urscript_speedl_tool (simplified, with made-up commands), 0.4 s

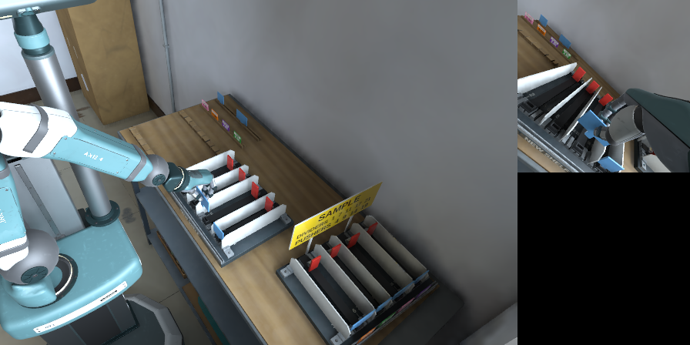R -108 794 664, 7 100 6, 80 -10 59, 0, tips 15 41 124, 23 54 125, 6 54 125. Base. Camera 948, 5 72 70, 100 -7 0

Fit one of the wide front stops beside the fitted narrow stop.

speedl(in_tool([0.000, 0.000, 0.000, 0.00, 0.00, 0.00]), a=5)
rq_move(255)
set_thumb([0.000, 0.000, 0.000])
set_index([0.000, 0.000, 0.000])
set_middle([0.000, 0.000, 0.000])
set_base([0.025, 0.000, 0.002])
